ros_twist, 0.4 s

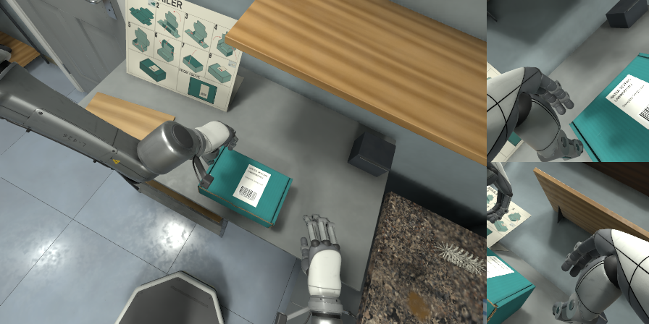R 551 -205 166, 67 23 -71, 67 23 71, 49, tips 13 18 134, 25 83 136, 7 83 136, -11 84 131. L 639 85 162, 9 -2 -100, -96 26 -9, 49, tips 13 -18 134, 25 -84 136, 7 -83 135, -12 -84 132. Base. Camera 390 -30 738, 41 7 -91, 43 -89 12

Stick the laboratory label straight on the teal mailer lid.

finished: true
